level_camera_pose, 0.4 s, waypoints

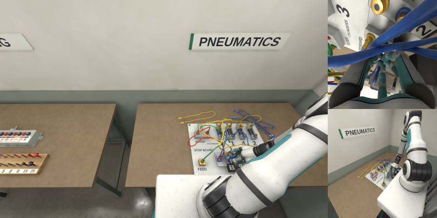R 422 840 295, -50 87 6, -42 -18 -89, 5, tips 0 -9 144, 6 -1 139, 3 8 143, -8 11 144, -11 -9 143. Base. Camera 933, 0 77 64, 100 0 0
R606710324450587506458482411005t500500500i500500500m500500500r500500500l500500500 B500500500

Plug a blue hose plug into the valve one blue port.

R606709326450586506458482411041t500532471i468510465m477465456r526464456l538521457
